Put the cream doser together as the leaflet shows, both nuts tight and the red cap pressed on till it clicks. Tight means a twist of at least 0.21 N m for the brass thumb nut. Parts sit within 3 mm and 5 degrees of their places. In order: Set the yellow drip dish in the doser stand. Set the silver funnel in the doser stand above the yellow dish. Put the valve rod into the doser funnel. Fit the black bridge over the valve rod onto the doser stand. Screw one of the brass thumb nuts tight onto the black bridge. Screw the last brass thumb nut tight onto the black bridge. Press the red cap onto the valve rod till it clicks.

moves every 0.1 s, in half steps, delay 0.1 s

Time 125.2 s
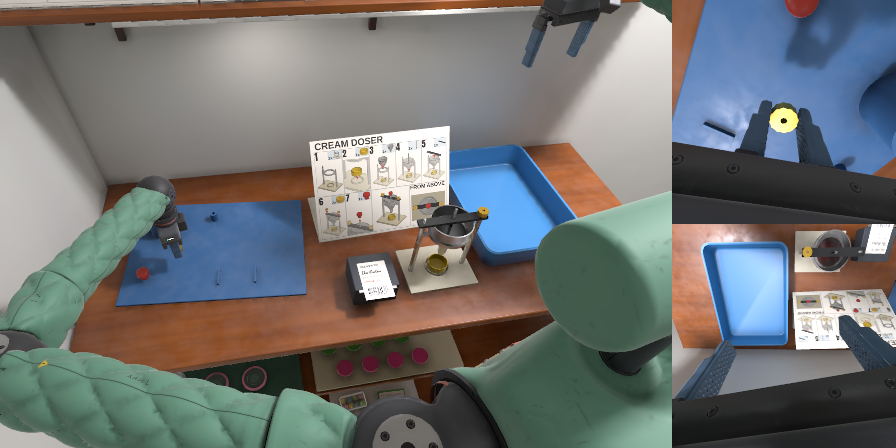C549 R608603458500600500409500459110e718598423 L398732430500600500457500590027e387644307

L597444498500464498500e505482526
L597442498500464498500
L595444499498466498500
L597440498498466498500
L597442498500466500500e512478543
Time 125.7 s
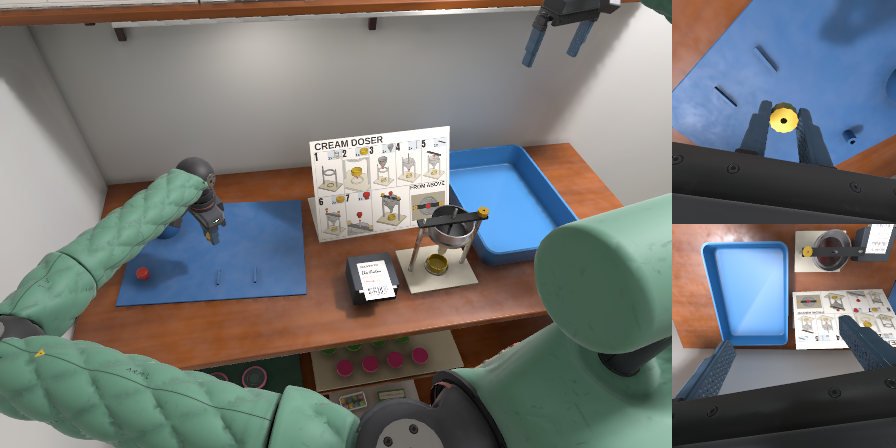C549 R608603458500600500409500459110e718599423 L424716430500600500430500572027e388638310

L595444497500466500500
L597442498500464500500
L597440498500464498500
L593444497500466498500
L593444497500466500500e521476557
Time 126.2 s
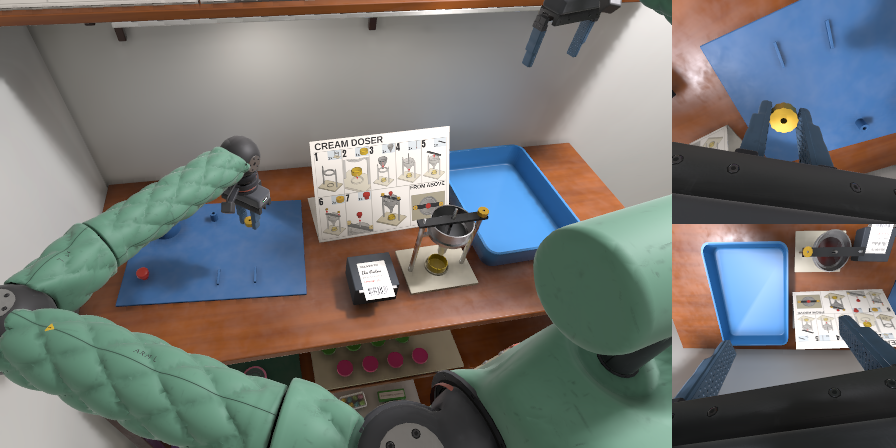C549 R608603458500600500409500459110e717600423 L451701429500600500410500545027e390632319

L593444497500466500500e523470559
L597442498500466498500e525470560
L597446496500466498500e527474560
L593450497500466500500
L595460497500464500500
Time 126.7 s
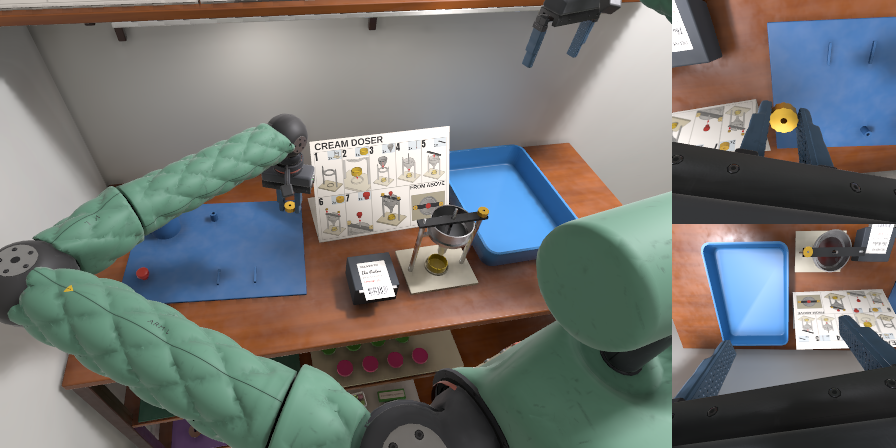C549 R608603458500600500409500459110e718599423 L477687429500600500401500514027e396623332

L597476496500464498500
L601484497502462498500e542486572
L601492497500462500500e546486575
L603496497500464500500e551492578
L603498497500464500500e553492576
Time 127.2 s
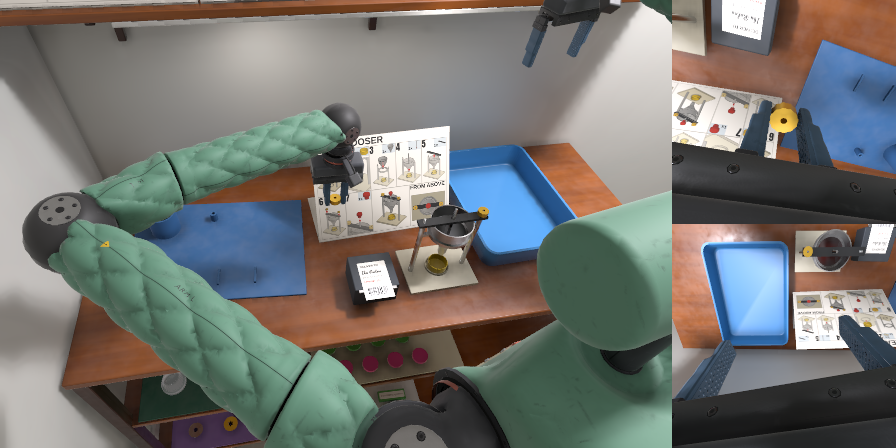C549 R608603458500600500409500459110e718599423 L504681429499600500402499479027e406618349

L599496496502462498500e556490571
L601496495502462498500
L601496495500462500500
L601498497500462500500
L599498498502464498500e572494568
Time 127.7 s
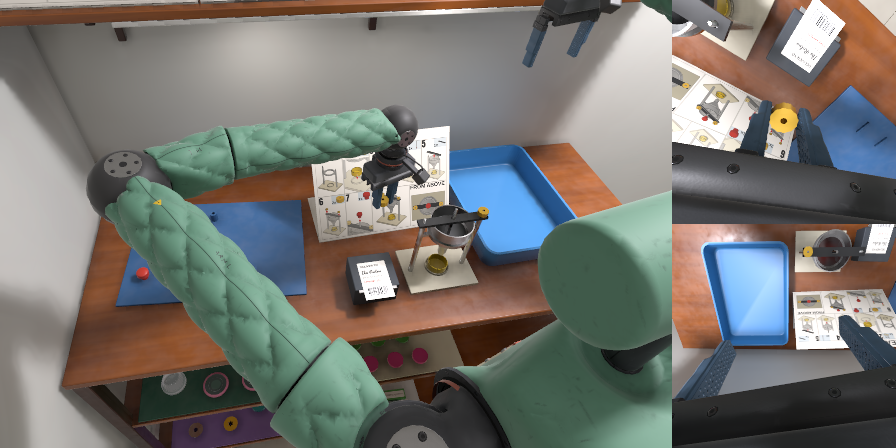C549 R608603458500600500409500459110e718598423 L532681429499600499416499446027e422614369

L587500496502468498500e566492557
L572502495500472500500
L552504494500480500500
L530502496500490498500
L512500498502496498500
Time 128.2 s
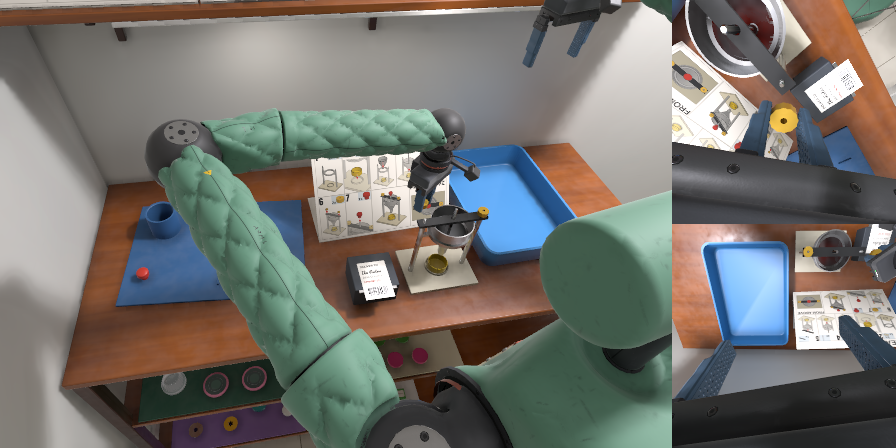C549 R608603459500600500409500459110e717598423 L554682429499600499434499425027e438611382

hold
L497498496
hold
hold
hold
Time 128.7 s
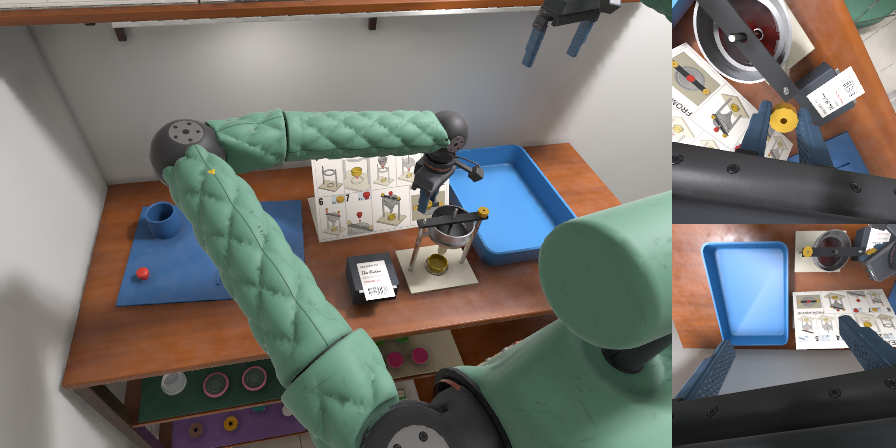C549 R608603458500600500409500459110e717598423 L556683429500600500435500424027e439611383

hold
hold
hold
L499504494
L501512492
L504522491
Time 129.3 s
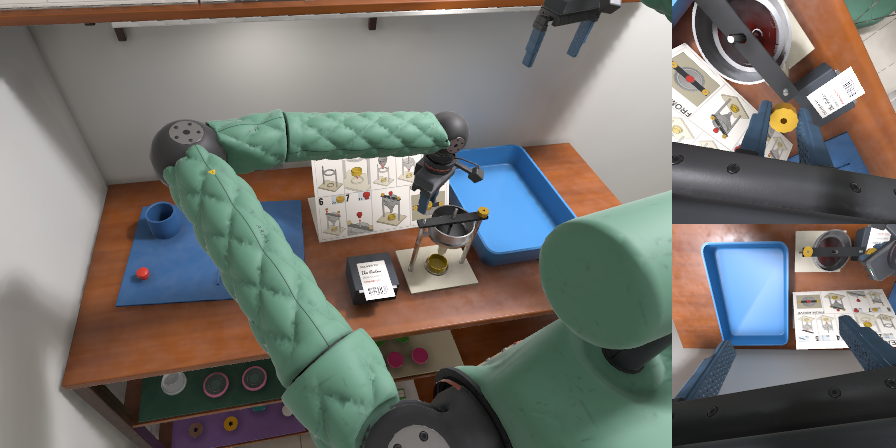C549 R608603458500600500409500459110e717598423 L556684429500600500435500424027e439611383

L506530491
L504526491
L502518491
hold
hold
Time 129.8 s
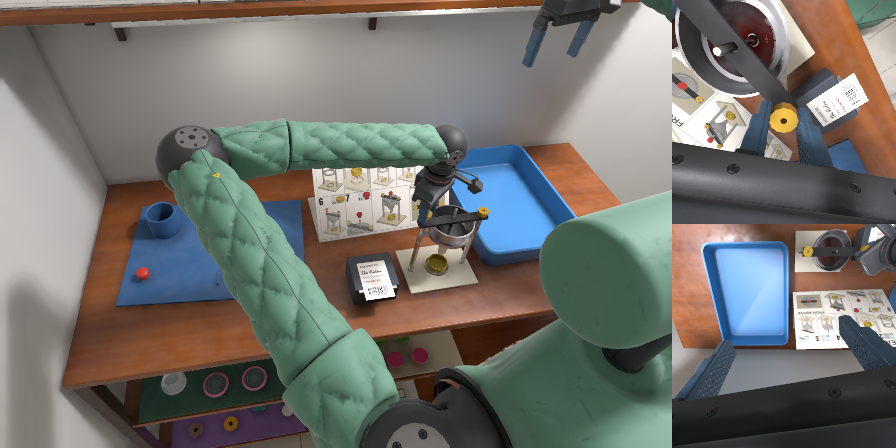C549 R608603459500600500409500459110e717598423 L557690427500600500435500424027e440615385

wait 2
L500498498
hold
L500498498
L500502498
L500504498
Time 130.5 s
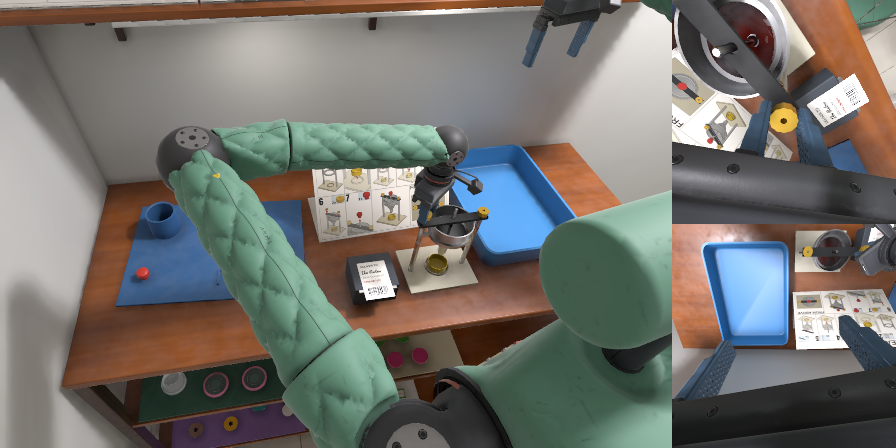C549 R608603459500600500409500459110e717598423 L557691427500600500435500424027e440616385

L499506496
L499506496
L499506496
L500506498
L500506498
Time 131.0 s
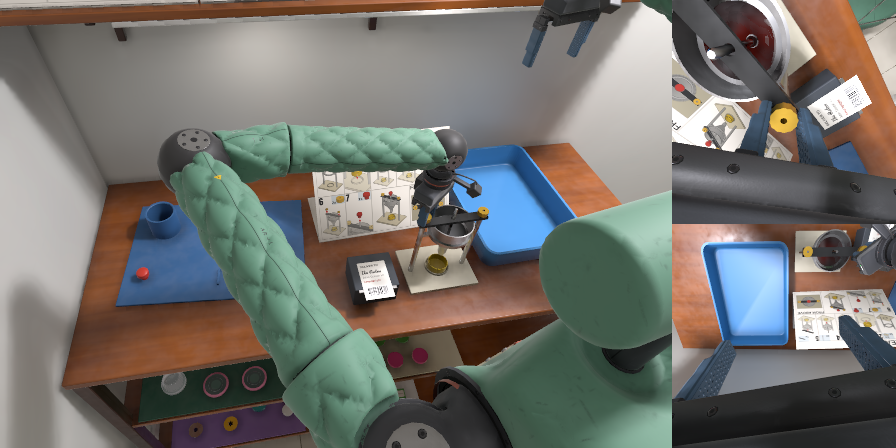C549 R608603458500600500409500459110e717598423 L557693427500600500435500424027e440617385

hold
hold
L499500496500544500500e505510505
L499500496500588500500
L499500496500602500500e501518504
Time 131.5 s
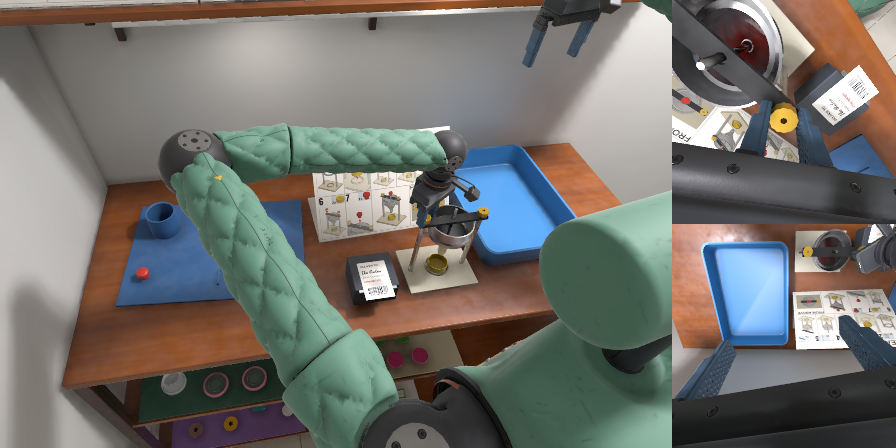C549 R608603458500600500409500459110e717598423 L557694427500600500420500440027e440618386

L499500496500606500500
L499500496500606500500
L499500496500606500500e503520506
L499500496500608500500
L500500498500606500500e501516504
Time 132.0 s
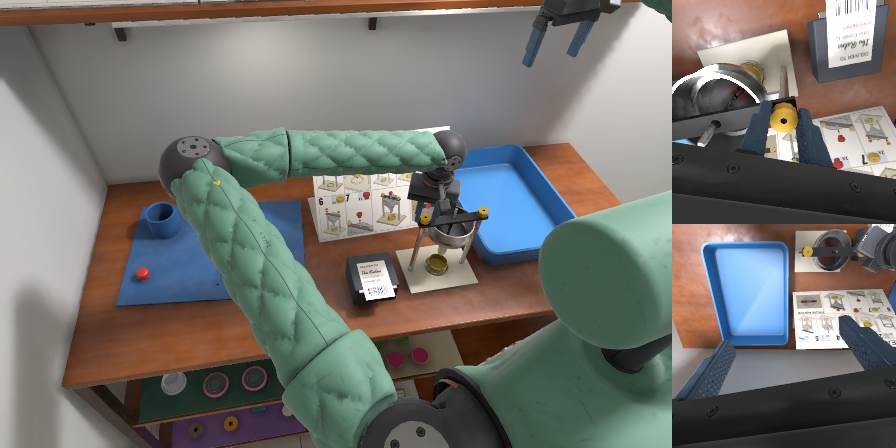C549 R608603458500600500409500459110e717598423 L557694427500600500406500533027e439621386

L500500498500606500500
L500500498500606500500
L500500498500606500500e501518504
L500500498500604500500
L500500498500606500500e505514505
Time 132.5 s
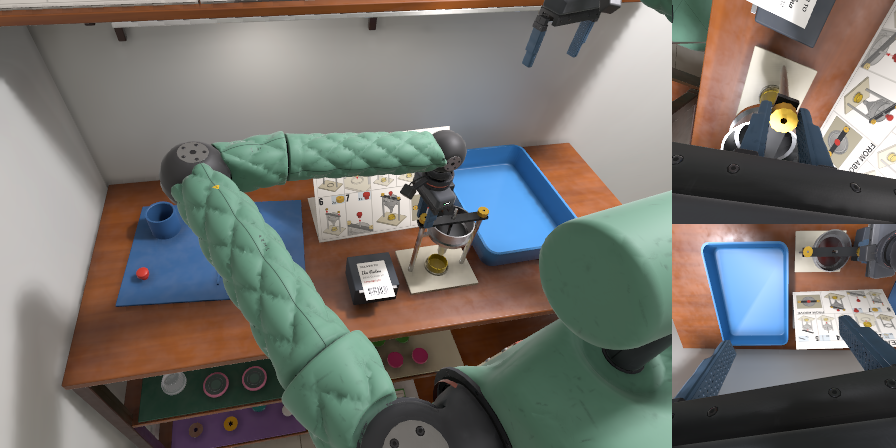C549 R608603458500600500409500459110e717598423 L557694427500600500476500597027e439624386

L500500498500606500500
L500500498500608500500
L500500498500606500500e503512504
L500500498500608500500
L500500498500608500500
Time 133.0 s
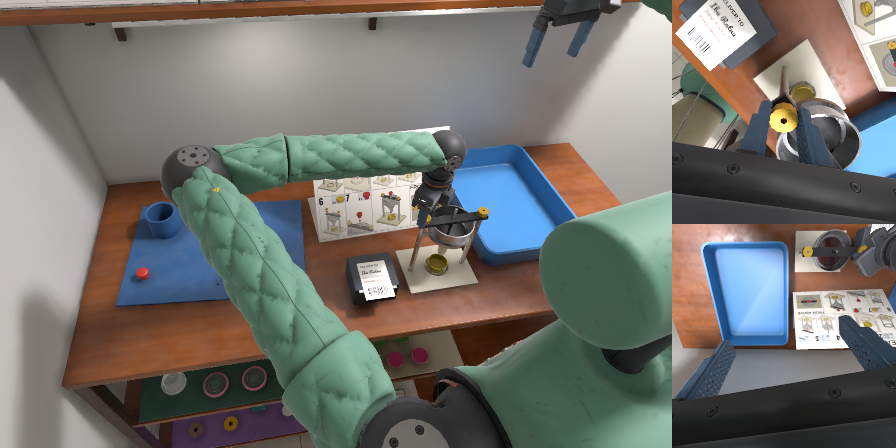C549 R608603458500600500409500459110e717598423 L557694428500600500568500574027e439626386

L500500498500606500500e505516505
L502500498500606500500
L502500498500606500500e505512505
L502500498500608500500
L502498498500606500500
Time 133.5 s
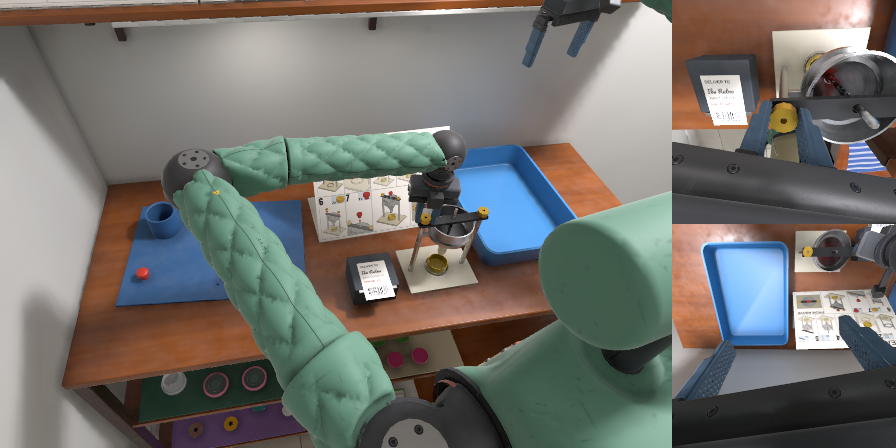C549 R608603458500600500409500459110e717598423 L557694428500600500600500494027e439628386

L502498498500606500500e503510504
L501498496500604500500
L501498496500598500500
L499498496500562500500
L500498498500524500500
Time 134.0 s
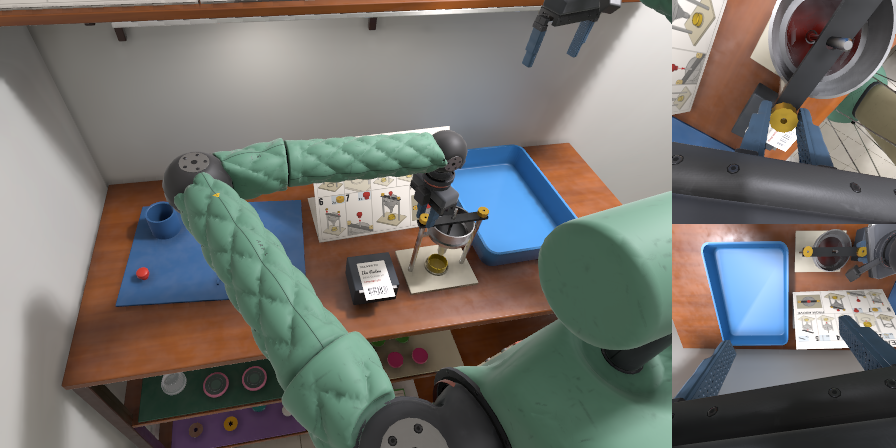C549 R608603459500600500409500459110e717598423 L557694428500600500546500411027e439630386

hold
hold
L500498498500500500510
hold
hold
L499498496
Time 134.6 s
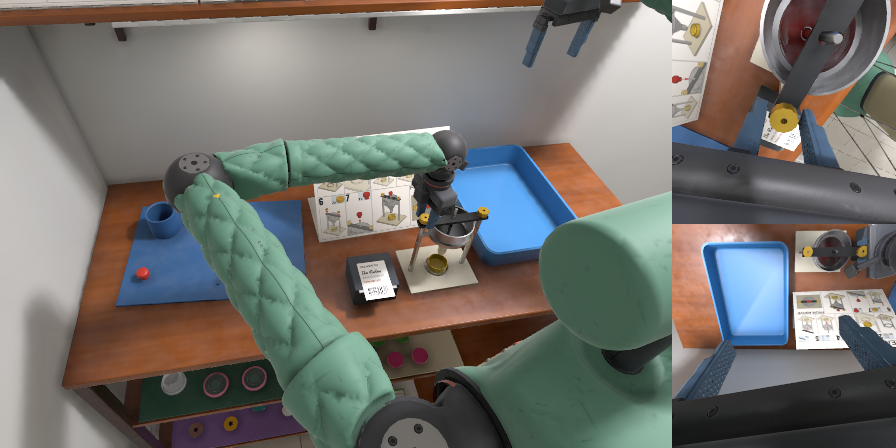C549 R608603458500600500409500459110e717598423 L557694428500600500542500409037e439630386

L499498496500492500500
L499498496500454500500e505496503
L499496496500412500500
L499496496502392500500
L497498496502392500500e502500502
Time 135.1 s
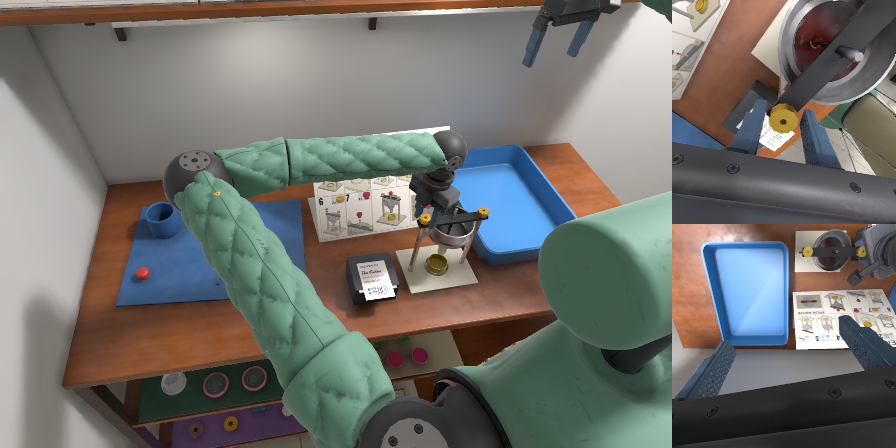C549 R608603458500600500409500459110e717598423 L557694428500600500571500429037e439629386

L497498496500392500500
L500496498500388500500
L500496498500388500500e507498505
L497496496500388500500
L499496496500388500500
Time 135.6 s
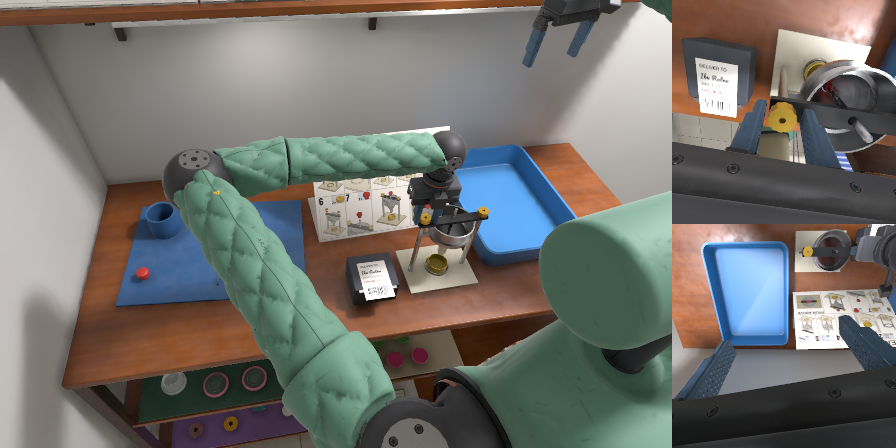C549 R608603458500600500409500459110e717598423 L557694428500600500597500524037e439628386

L499498496500390500500e505498503
L500496498500392500500
L500496498500390500500
L499498496500388500500e505496503
L497498496500388500500
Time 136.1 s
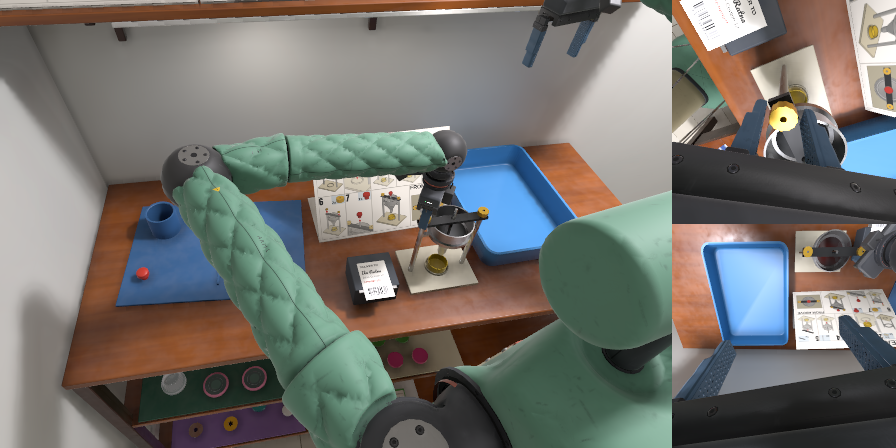C549 R608603458500600500409500459110e717598423 L557694428500600500529500596037e439626386

L497496496500388500500
L499498496500390500500e505496503
L499498496500388500500
L500496498500388500500
L500496498500390500500e505494503
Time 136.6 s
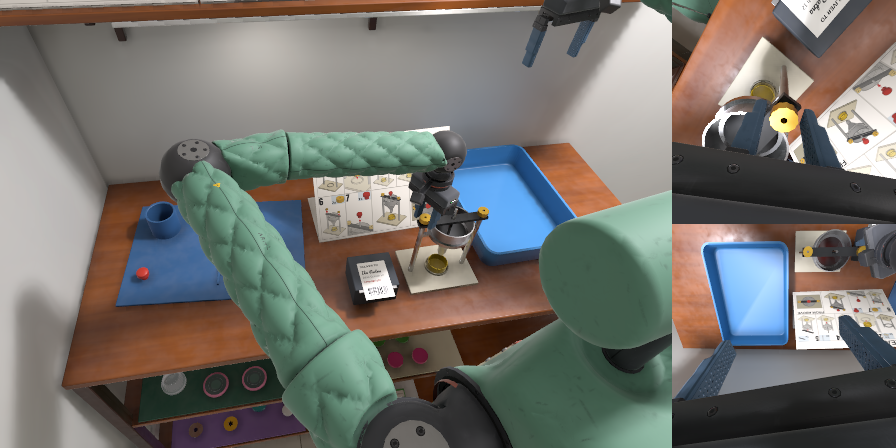C549 R608603458500600500409500459110e717598423 L557694427500600500439500579037e439623386

L499498496500390500500
L499498496500392500500
L499498496500390500500e509494504
L500496498500388500500
L500496498500390500500
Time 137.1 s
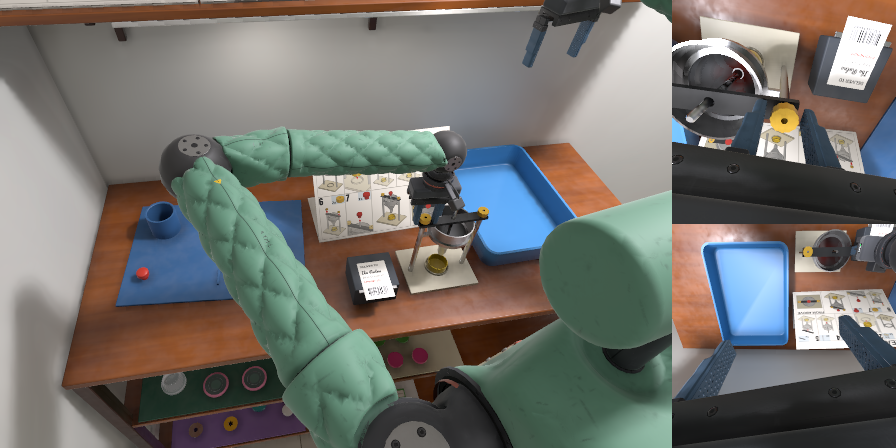C549 R608603458500600500409500459110e717598423 L557694427500600500401500488037e440620386

L499496496500390500500e502492502
L497498496500388500500
L497498496500390500500
L500498498502396500500e507492503
L500496498502438500500
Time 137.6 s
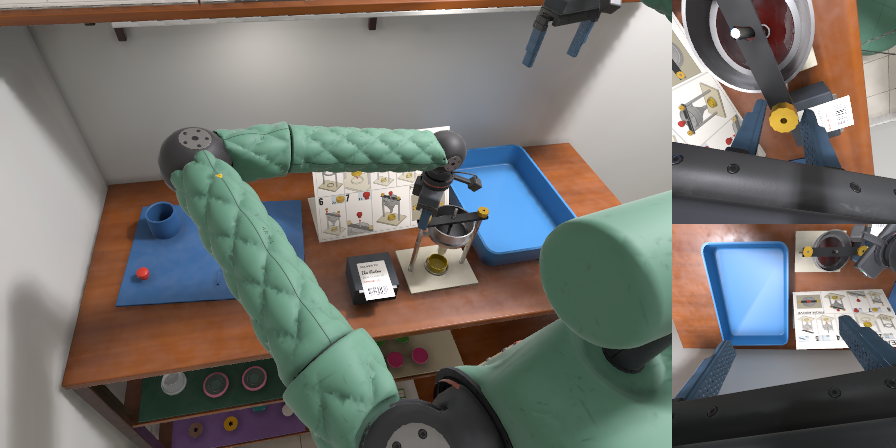C549 R608603458500600500409500459110e717598423 L557694427500600499471499404037e440616385

L499496496500476500500
hold
L500498498500500500463
hold
hold
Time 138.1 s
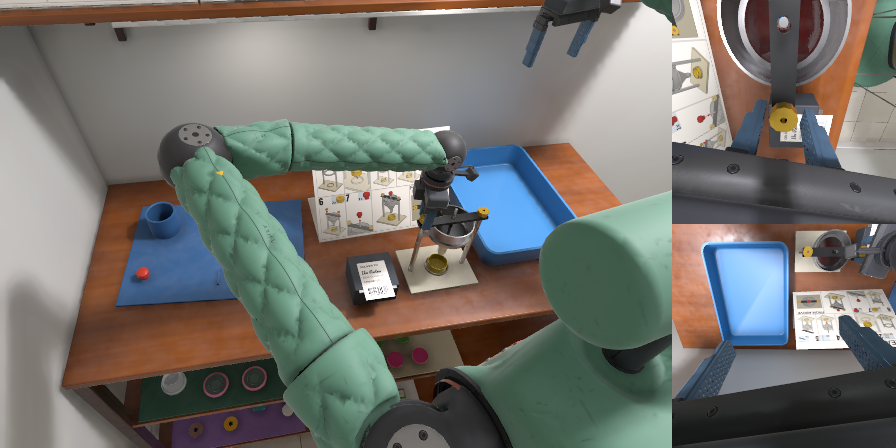C549 R608603458500600500409500459110e717598423 L557694427500600500499500400037e441614385

hold
L499496496500508500500
L499496496500546500500
L499496496500588500500e499518504
L499496496500608500500
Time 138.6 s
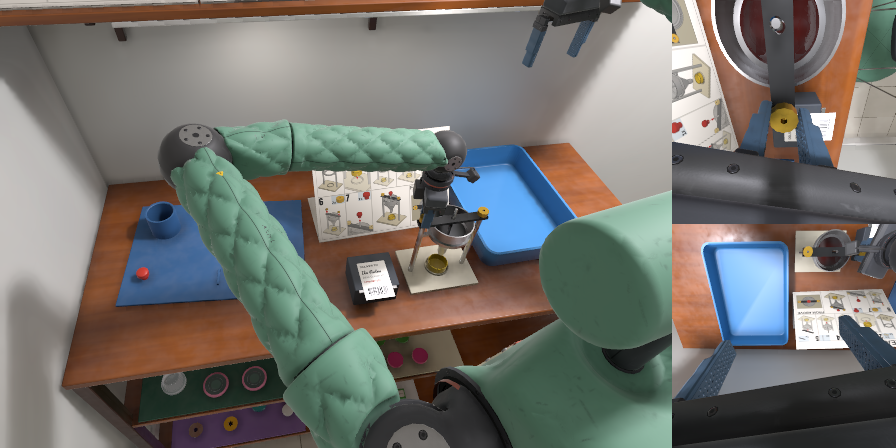C549 R608603459500600500409500459110e717598423 L557694427500600500485500401027e440615385

L500496498500608500500e501522506
L500496498500610500500
L500496498500610500500e503518506
L500496498500610500500
L500496498500612500500e501518504
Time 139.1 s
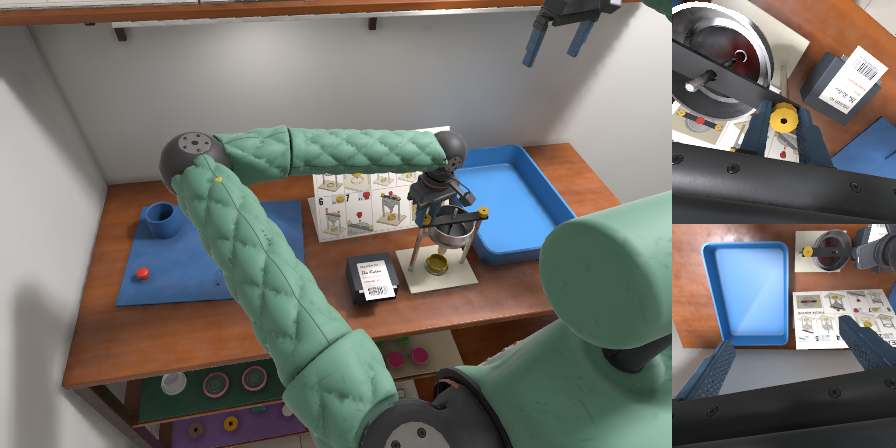C549 R608603458500600500409500459110e717598423 L557694427500600500408500462027e440619386

L500496498500612500500
L500496498500610500500e501516504
L500496498500612500500
L500496498500612500500e501518504
L500496498500612500500
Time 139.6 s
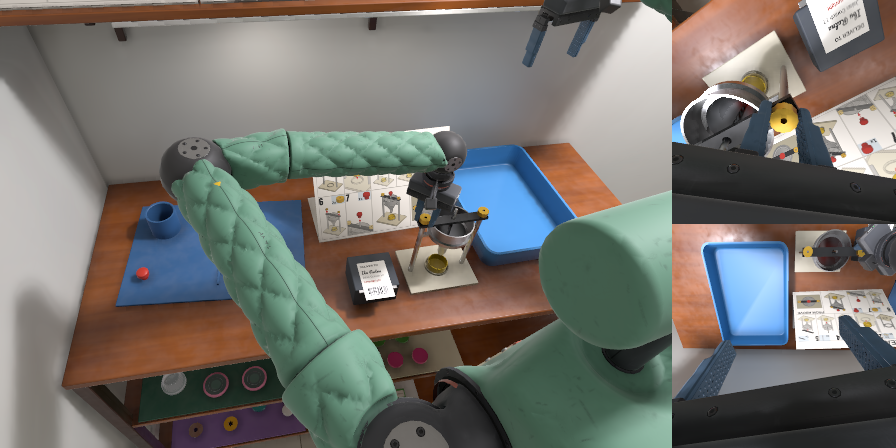C549 R608603458500600500409500459110e717598423 L557694427500600500421500561027e439622386

L500496498500610500500e505514505
L500496498500610500500
L502496498500612500500e505514505
L502496498500608500500
L501496496500612500500e503514504
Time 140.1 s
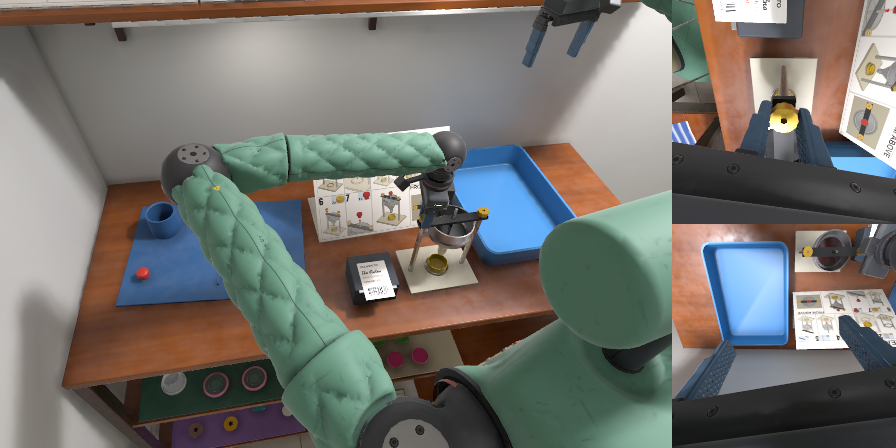C549 R608603458500600500409500459110e717598423 L557694427500600500502500600027e439625386

L499496496500610500500
L499496496500610500500e503514504
L499496496500612500500
L499498496500612500500e503512504
L499498496500610500500
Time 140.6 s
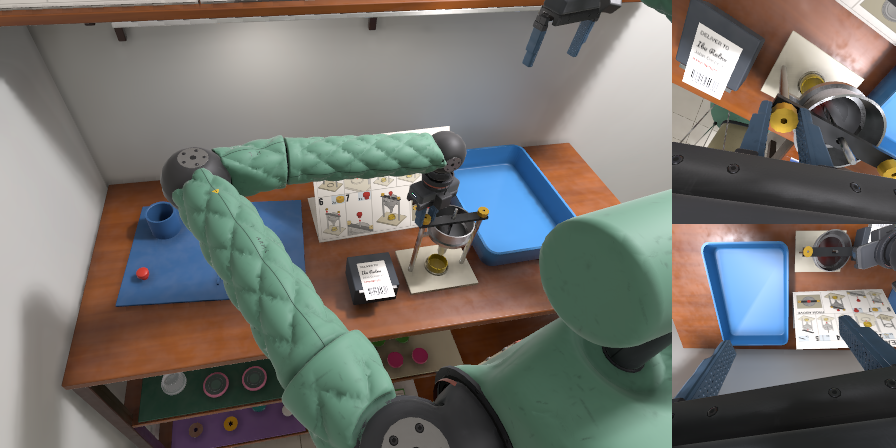C549 R608603459500600500409500459110e718598423 L557694428500600500592500539027e438628386

L499498496500610500500
L499498496500612500500e507508505
L499498496500612500500
L499498496500612500500
L499498496500604500500
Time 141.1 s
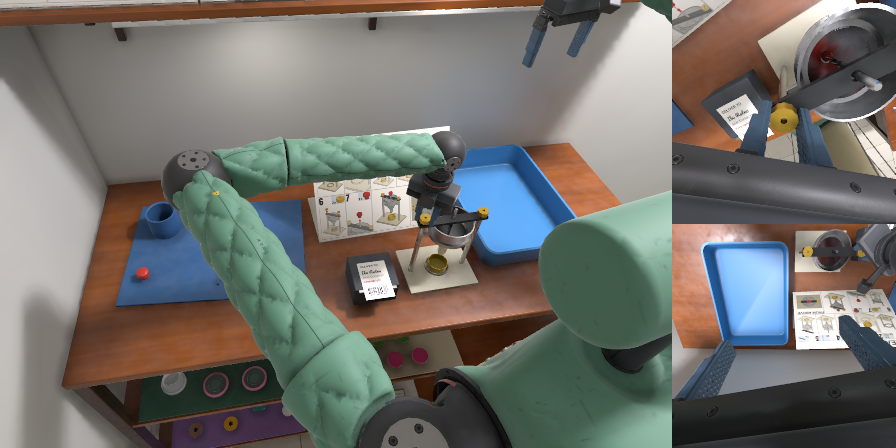C549 R608603458500600500409500459110e717598423 L557694428500600500586500450027e438629386

L499498496500564500500e503506504
hold
L499498496500504500500
hold
hold
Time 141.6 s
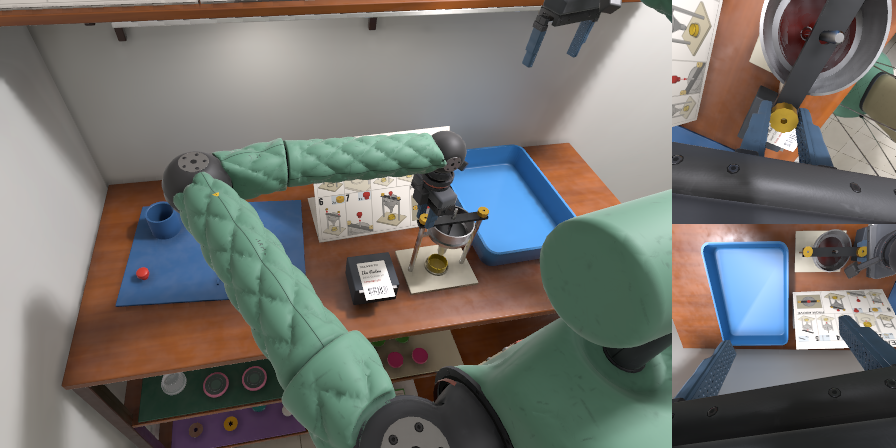C549 R608603458500600500409500459110e717598423 L557694428500600500543500410027e438630386

L499498496500500500510
hold
hold
hold
L500496498500492500500
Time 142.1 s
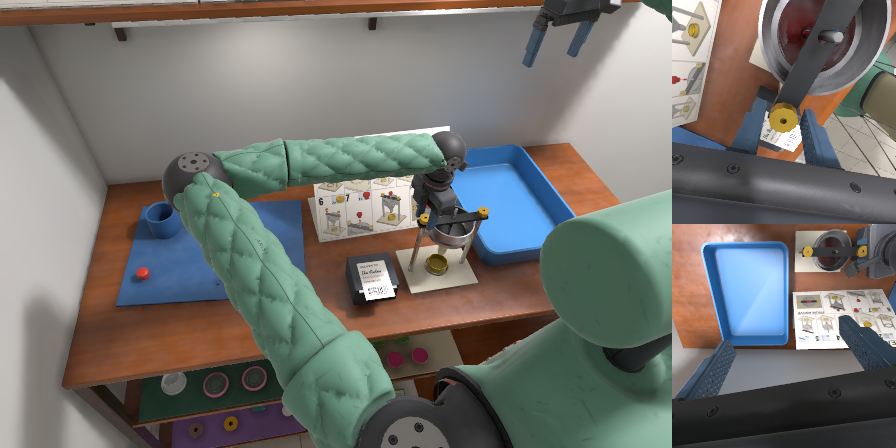C549 R608603458500600500409500459110e717598423 L557694427500600500542500409037e438630386

L500496498500454500500
L497496496500412500500
L497496496500392500500e507496503
L500496498500390500500
L500496498502390502500
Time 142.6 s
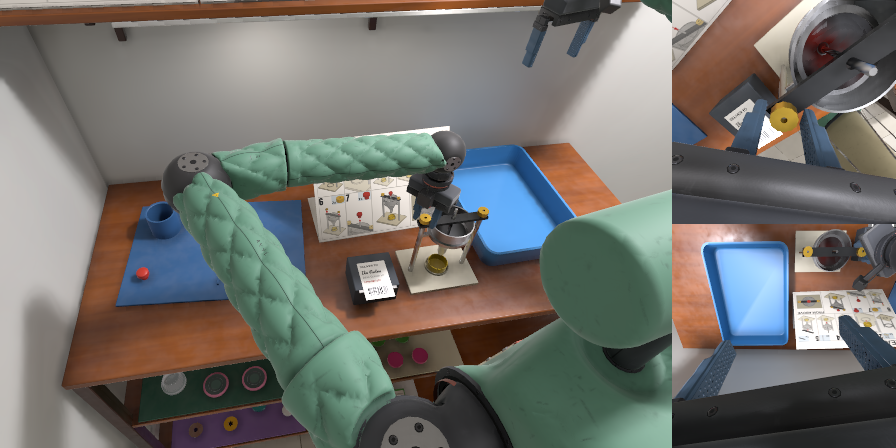C549 R608603458500600500409500459110e717598423 L557694427500600499583499445037e438629386

L500496498502390502500
L499496496500390500500e505496503
L499496496500388500500
L500496498500388500500
L499498496500392500500e507500505
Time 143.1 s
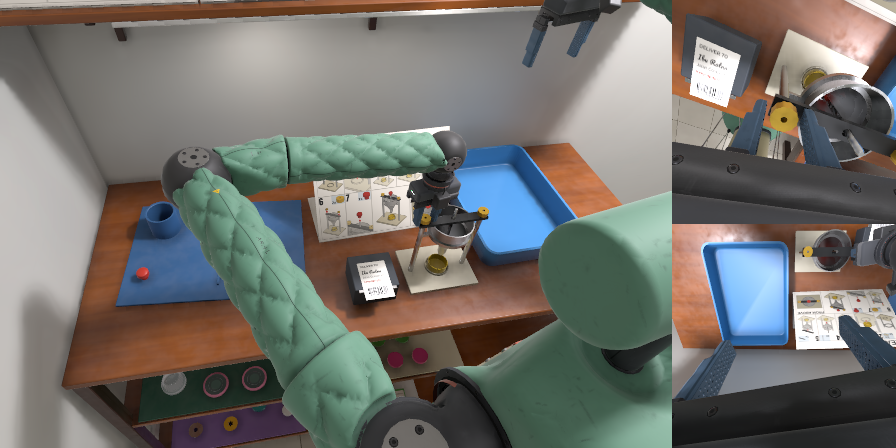C549 R608603458500600500409500459110e717598423 L557694427500600500589500545037e439627386

L497496496500392500500
L500496498502388500500e505494503
L500498498500390500500
L499496496500390500500
L499496496500388500500e505496503
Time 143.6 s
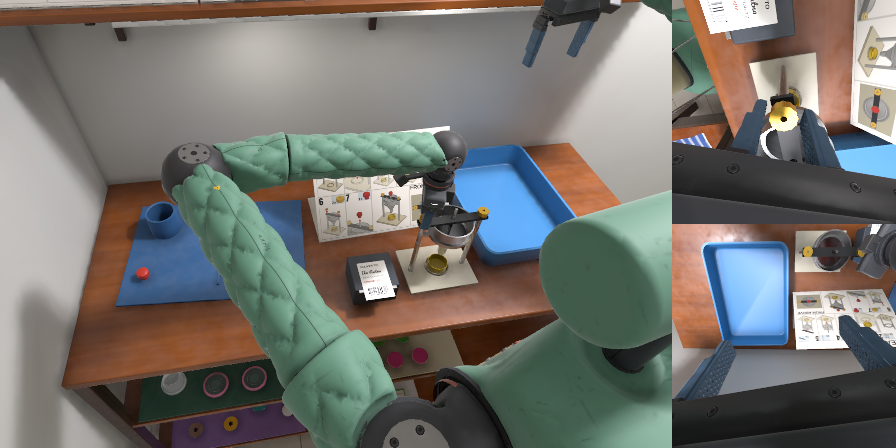C549 R608603458500600500409500459110e717598423 L557694428500600500508500600037e439625386

L499496496500390500500
L499498496500390500500e505496503
L499498496500390500500
L500496498500390500500e505494503
L500496498500390500500
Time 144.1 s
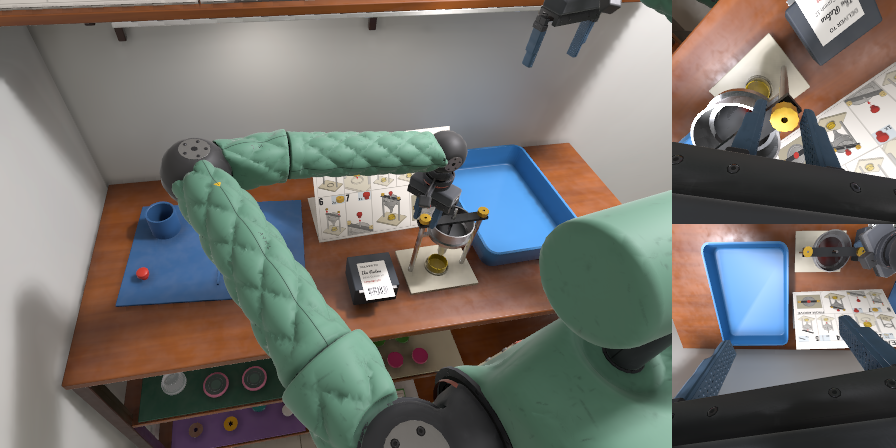C549 R608603458500600500409500459110e717598423 L557694427500600500424500565037e439622386

L498498498502388500500e507494503
L497498496502388500500
L499496496500390500500e502494502
L499496496500390500500
L500498498500388500500e505494503
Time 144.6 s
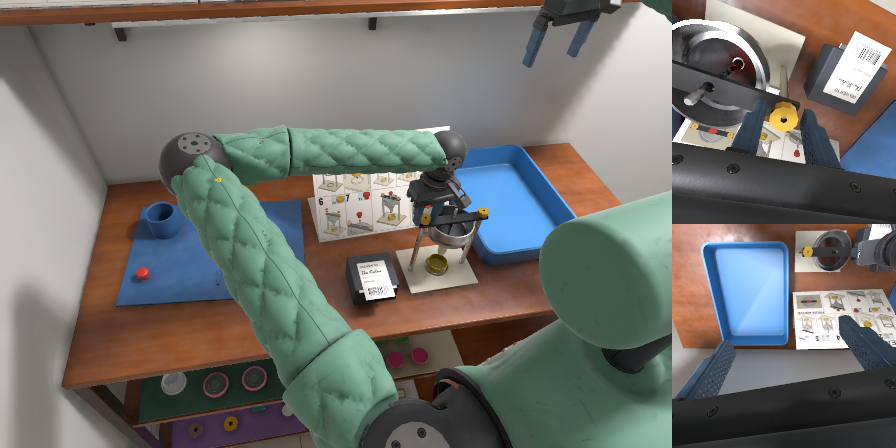C549 R608603458500600500409500459110e717598423 L557694427500600500409500459037e440619386

L500498498500388500500
L499496496500390500500e507490503
L499496496502396500500
L500496498502436500500
L499498496500478500500
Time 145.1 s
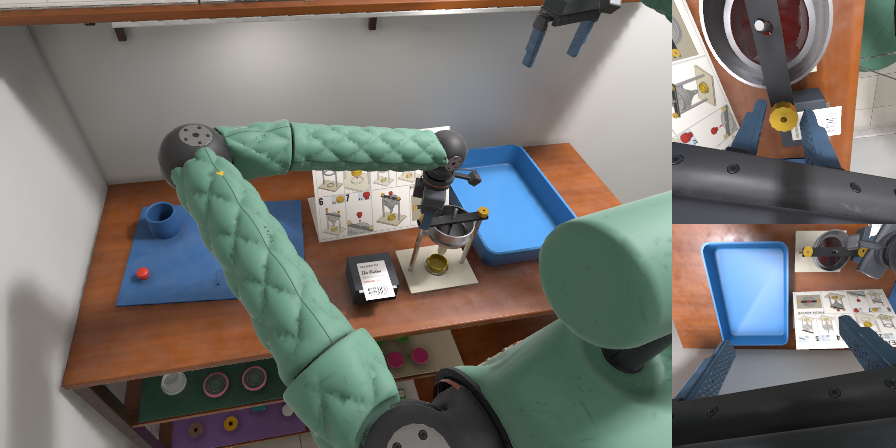C549 R608603459500600500409500459110e717598423 L557694427500600499480499402037e441614385

hold
L498498498500500500463
hold
hold
L499496496
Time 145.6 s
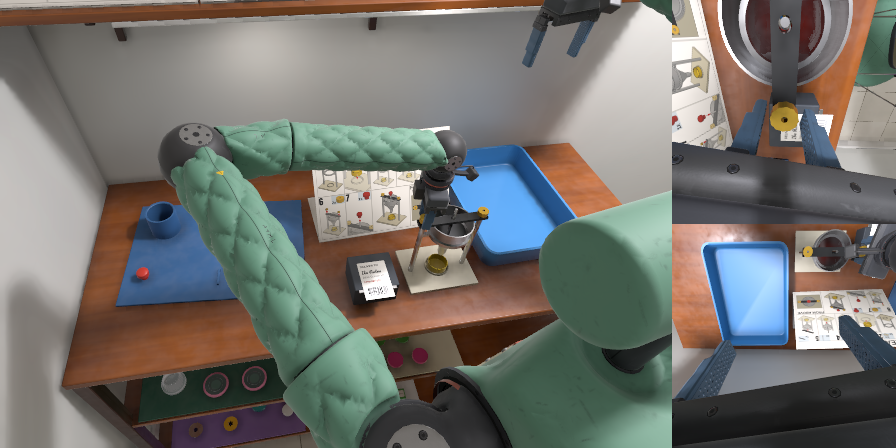C549 R608603458500600500409500459110e717598423 L557694428500600500499500400037e441614385

hold
hold
L499496496502508500500
L499496496500546500500
L499496496500588500500e503516506
L499496496500606498500
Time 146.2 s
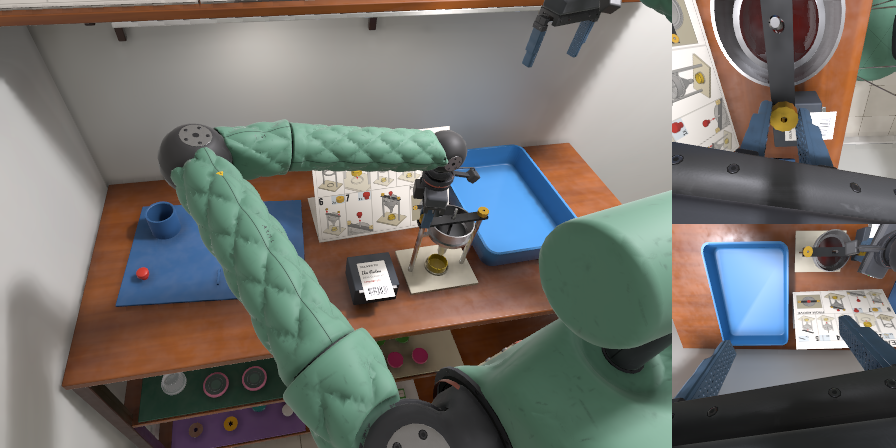C549 R608603459500600500409500459110e717598423 L557694427500600500484500401027e440615385

L499496496500610498500e503522506
L499496496500610500500
L499496496500612500500
L499496496500610500500e503520506
L499496496500610500500
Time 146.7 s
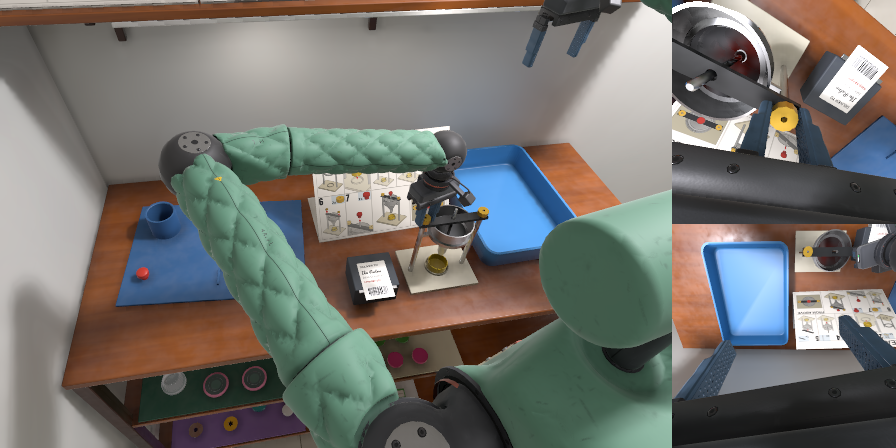C549 R608603459500600500409500459110e717598423 L557694428500600500407500462027e440619386

L499496496500610500500e501518504
L499496496500610500500
L499496496500612500500e505514505
L499496496500612500500
L499496496500610500500
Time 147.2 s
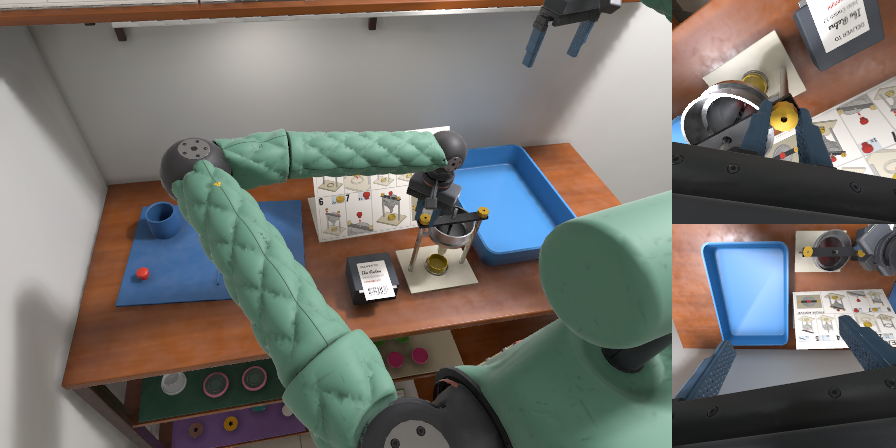C549 R608603458500600500409500459110e717598423 L557694428500600500415500552027e439622386

L499496496500612500500e505516505
L499498496500610500500
L499498496500608500500
L499498496500612500500e505516505
L499498496500610500500
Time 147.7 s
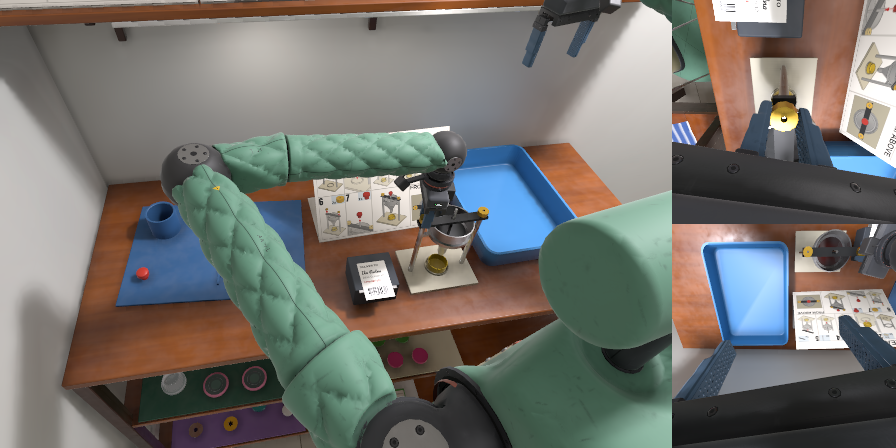C549 R608603458500600500409500459110e717598423 L557694427500600500513500599027e439625386

L499498496500610500500
L500498498500610500500e503512504
L500498498500608500500
L500498498500610500500
L500498498500610500500e505514505
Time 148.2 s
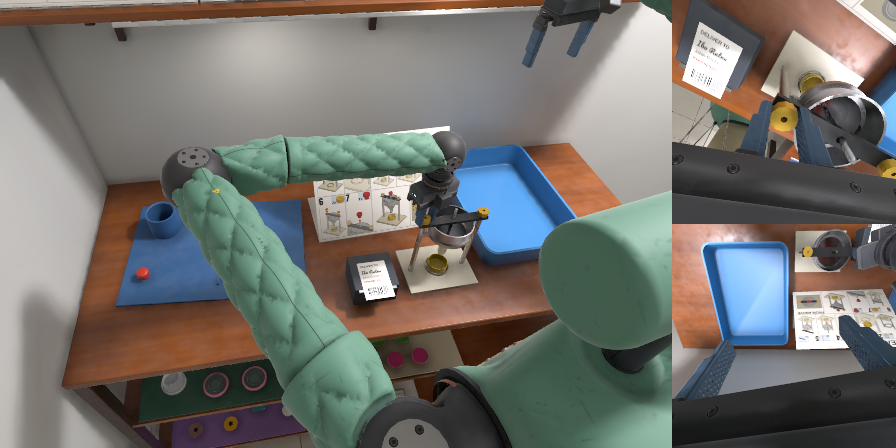C549 R608603458500600500409500459110e717598423 L557694427500600500592500539027e438627386

L500498498500612500500
L500498498500610500500
L500498498500610500500e507510505
L500498498500610500500
L500498498500604500500
